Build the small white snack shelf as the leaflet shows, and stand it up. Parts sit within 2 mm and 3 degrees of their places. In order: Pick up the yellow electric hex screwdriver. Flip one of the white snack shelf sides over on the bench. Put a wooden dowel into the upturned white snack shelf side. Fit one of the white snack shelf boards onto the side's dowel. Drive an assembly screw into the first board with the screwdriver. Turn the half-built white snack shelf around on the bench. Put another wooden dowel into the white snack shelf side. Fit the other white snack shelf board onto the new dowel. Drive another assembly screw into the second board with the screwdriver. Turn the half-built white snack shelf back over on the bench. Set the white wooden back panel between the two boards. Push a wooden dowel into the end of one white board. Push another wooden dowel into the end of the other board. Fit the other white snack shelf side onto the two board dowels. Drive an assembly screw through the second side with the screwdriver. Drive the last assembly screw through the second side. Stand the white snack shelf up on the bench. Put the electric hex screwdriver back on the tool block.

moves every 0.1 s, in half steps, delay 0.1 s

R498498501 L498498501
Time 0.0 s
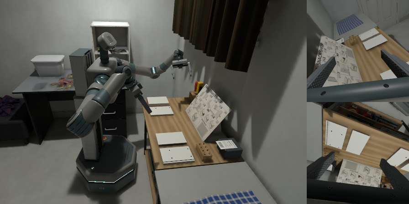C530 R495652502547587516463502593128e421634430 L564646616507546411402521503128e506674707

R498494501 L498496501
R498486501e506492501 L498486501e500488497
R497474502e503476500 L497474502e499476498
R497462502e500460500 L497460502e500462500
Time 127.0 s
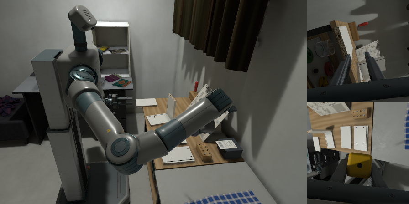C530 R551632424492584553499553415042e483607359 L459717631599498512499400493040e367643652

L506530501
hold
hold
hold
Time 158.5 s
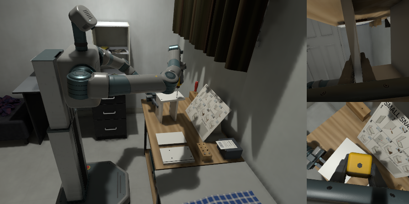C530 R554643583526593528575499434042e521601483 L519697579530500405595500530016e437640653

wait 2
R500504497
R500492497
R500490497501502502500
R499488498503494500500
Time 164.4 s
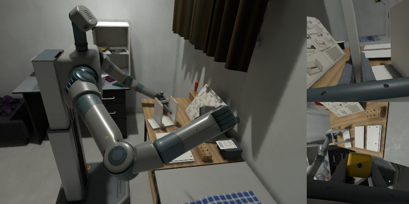C530 R551631425489569571496571430042e480614358 L546706572537501407407499463016e445665629

hold
L497494502497500502500
R497496502
R495496503
L497494500
R497496502
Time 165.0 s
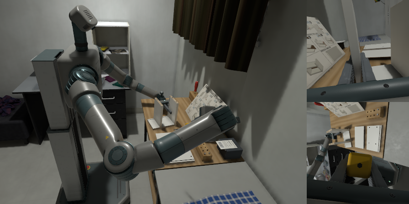C530 R551631425489569571496571430042e480614358 L546706572537501407407499463016e445665630

hold
hold
hold
L497496500499500498534
hold
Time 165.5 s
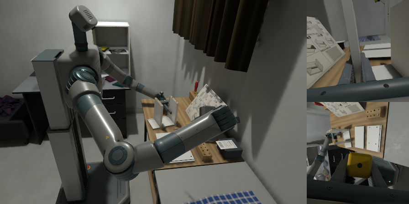C530 R551631425489569571496571430042e480614358 L546705572537500407407499463021e445665630

L496502501
hold
L489494522
L475480559500502500500
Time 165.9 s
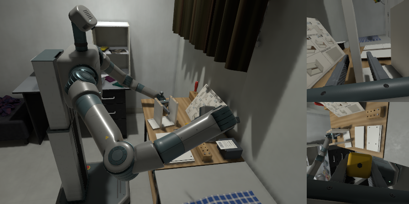C530 R551631425489569571496571430042e480614358 L546705572537500407407500463050e445665629

L461462591
L456450604
L460432589
L473408563500500497500e465448561
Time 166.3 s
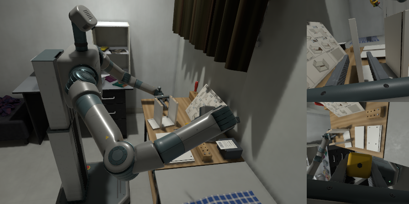C530 R551631425489569571497571430042e481614358 L540699587537500407407500463050e441661636

L485388535
L492378513
L495374503
L496372501
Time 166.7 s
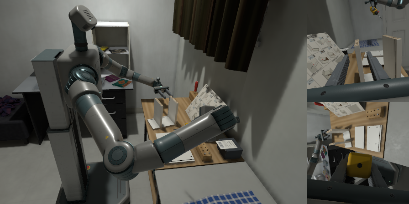C530 R551631425489569571496571430042e480614358 L538677593537500407407501463050e432649650

L497372502
L498372501
L497396500e497452527
L497440500
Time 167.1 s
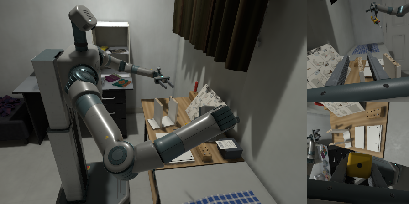C530 R551631425489569571496571430042e481614358 L538657593537501407407501463050e429641655

hold
hold
L497498502
hold
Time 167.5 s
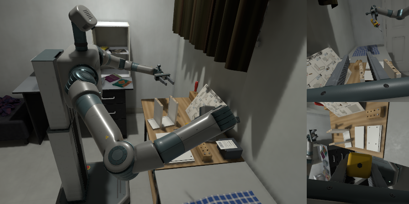C530 R551631425489569571496571430042e481614358 L538652593537500407407501463050e428637657

hold
hold
L497498500 B500494500
B499483500
B498470501
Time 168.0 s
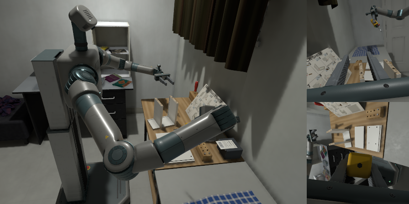C530 R551631425489570571497571430042e481614357 L537653593537500407407501463050e428637656

B497459501
B497450501
B497443501
B497439501
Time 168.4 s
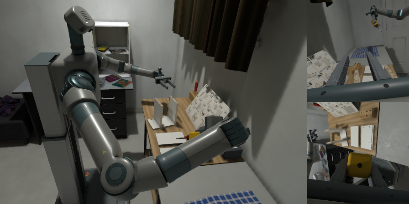C530 R553631405489569571497571430042e482614341 L539652573537500407407501463050e430637640

B496437501
B496437501
B496438501
B497443501
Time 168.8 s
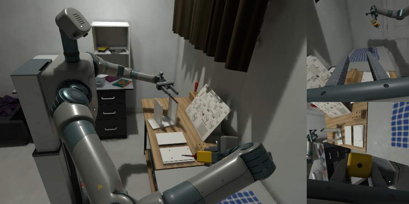C530 R556631378488569571497571430042e486614314 L542652546537500407407501463050e432638613

B497450501
B498459500
B498469500
B499480500
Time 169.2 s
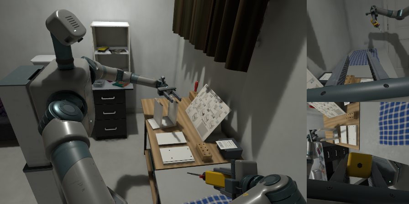C530 R559631357488569571497571430042e489614292 L544652525537500407407501463050e434638590

hold
hold
hold
hold
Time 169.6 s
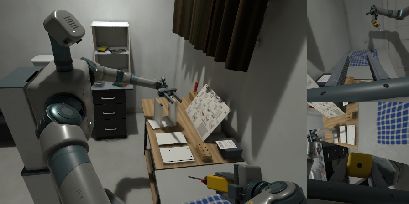C530 R559631355488569571497571430042e489614287 L544653522537500407407501463050e435638585

hold
hold
hold
hold
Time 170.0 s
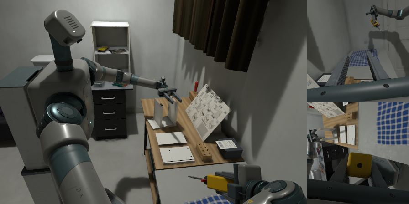C530 R559631354488569571497571430042e489614287 L544652522537500407407501463050e435637585

hold
L490484497492488523540
L483470493483478546540
L475464488478470562540
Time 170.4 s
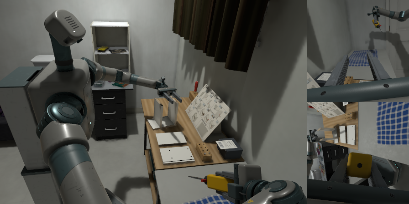C530 R559631355488569571497571430042e489614287 L543650522543501410410488457083e430634588

L473470490474468564540
L476482490472466564536
L479492491468466562500
L479502491467466560500
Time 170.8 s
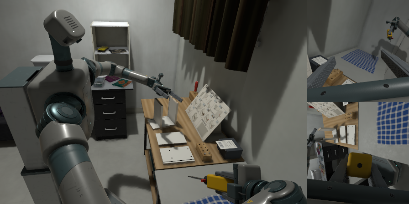C530 R559631355488569571497571430042e489614287 L539646520559507420434447447128e418623594

L477510492465464559500
L475514493464464557500
L475522493461464556500
L477528494459464553500
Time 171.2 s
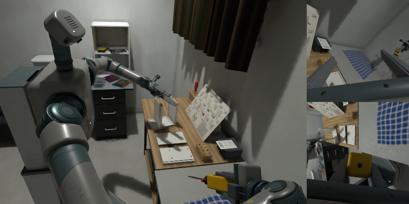C530 R559631355488569571497571430042e489614287 L536649518571513431466421450128e413618596

L477534494458462552500
L477540494457462550500
L477544494456462548500
L477546494455460547500
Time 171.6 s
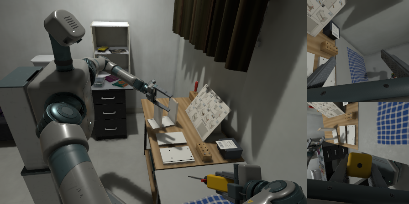C530 R559631355488569571497571430042e489614287 L533655517580522444505405470128e407618596

L477548494453458545500
L475552493452458543500
L475554496452456543500
L475556496453456541500
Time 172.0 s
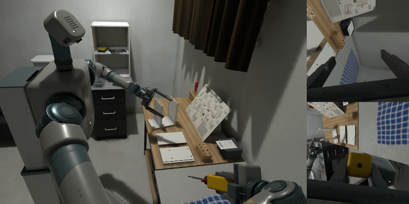C530 R559631355488569571497571430042e489614287 L529664516585531458536407504128e401629592

L475558496452454539500e470608443
L475562496452452536500e470616430
L475562496452450536500e474616421
L475562496454450535500e479612415
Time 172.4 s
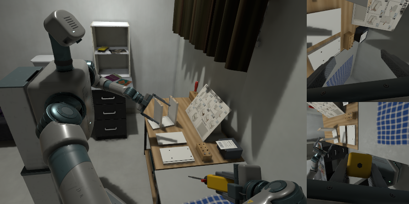C530 R559631355488569571497571430042e490614287 L525675515587541472550425543128e396647582

L475564496453448533500e483610407
L474566494454446532500
L474566494456444531500
L472568495457444530500
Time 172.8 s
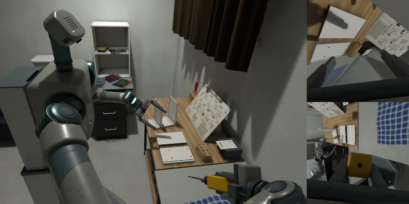C530 R559631355488569571497571430042e490614287 L520687514584553486543453577128e391667566

L470568496459442529500
L470566496461438528500
L469566495462436526500
L469566495464436525500
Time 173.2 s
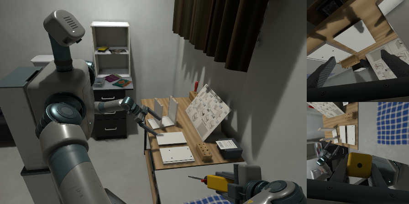C530 R559631354488569571497571430042e490614287 L515701513574567502511485598128e390687538

L469564495467440523500
L478544496480458517500
hold
L495504503498494504500
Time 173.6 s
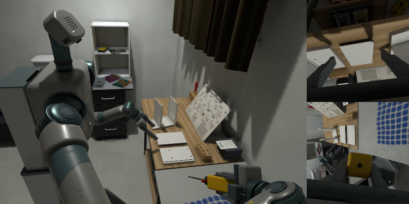C530 R559631354488569571497571430042e490614287 L511709512565575511484500599128e392694521

hold
hold
L510514503
L520530503500500497500
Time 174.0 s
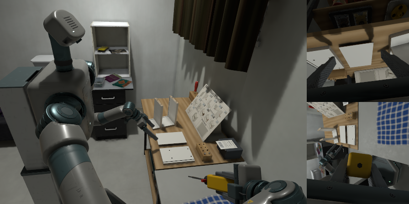C530 R559631355488569571497571430042e490614287 L511710512564576511484500599128e392694521

L525542504
L524544503
L517542503499500498500
L508538501
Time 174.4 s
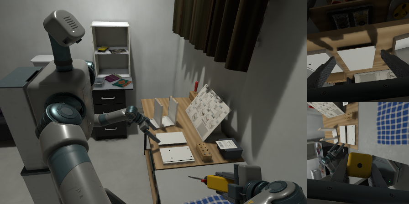C530 R559631354488569571497571430042e490614287 L516717513565575511483500599128e393695520

L501536502
L498534501
L498522501
L498510501
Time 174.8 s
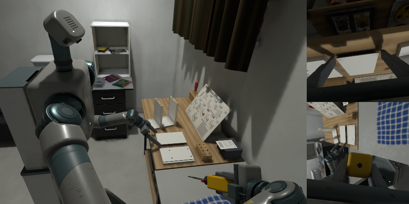C530 R559631354488569571497571430042e490614287 L517724513565575511483500599128e391695518

hold
hold
hold
L498498501500500500460
L498498501500500500460
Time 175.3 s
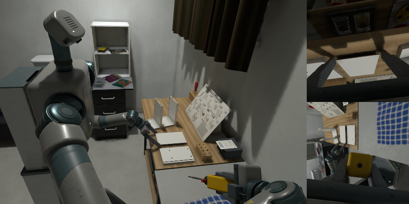C530 R559631354488569571497571430042e490614287 L517725513565575511483500599127e391695518

L498498501500500500460
L498498501500500500490
L498498501500500500490
L498498501500500500490
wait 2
L497488502
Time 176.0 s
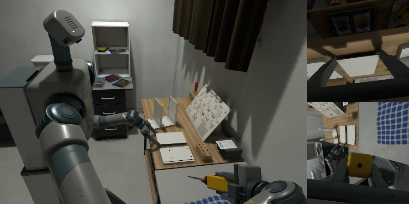C530 R559631354488569571497571430042e490614287 L517725513565576511483500599119e392695518

L497470502
L495448506505506494500
L490430514515516487500
L484422523528528480500
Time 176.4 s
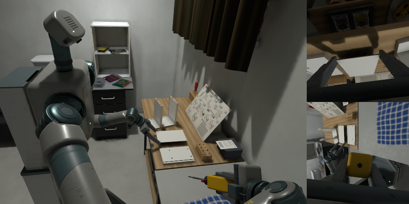C530 R559631354488569571497571430042e490614287 L516719513566574511485498599119e392695519

L482422530534534476500
L480426531540538474500
L480428531542540473500
L482430530543540474500
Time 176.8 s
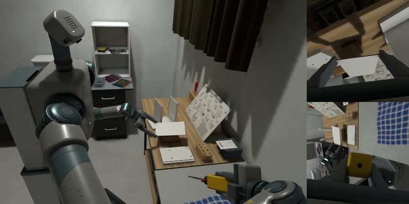C530 R559631355488569571497571430042e490614287 L513705518578562511505477597119e384688533

L482432530543540477500
L484436529544540479500
L484438529545538481500
L485440528547538479500
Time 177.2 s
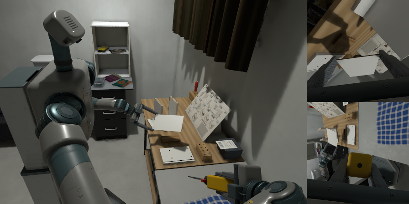C530 R559631354488569571497571430042e490614287 L510694523587548505523450584119e375674551

L486442529548538481500
L488446528547538484500
L488448528546538485500
L490450527547538487500
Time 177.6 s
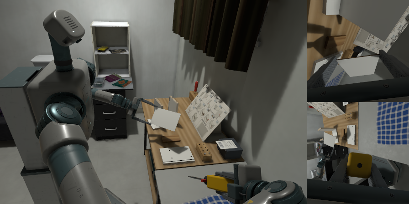C530 R559631355488569571497571430042e490614287 L508683528592538496534426558119e370657568

L490450524548538485500
L491450526548538485500
L491452526547538484500
L495450528547536484500
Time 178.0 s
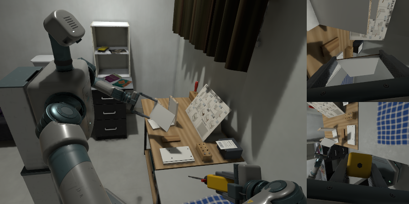C530 R559631355488569571497571430042e490614287 L507675533593534484537410524119e370637581

L495450528548536481500
L496448530547536479500
L497448534545536478500
L500444534544536476500
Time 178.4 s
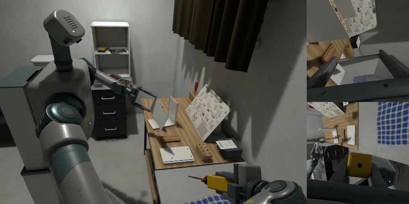C530 R559631355488569571497571430042e490614287 L506666538591530472528405488119e370621587

L501444536545534473500
L503442539544534472500
L506442540544532469500
L508438543538530464500
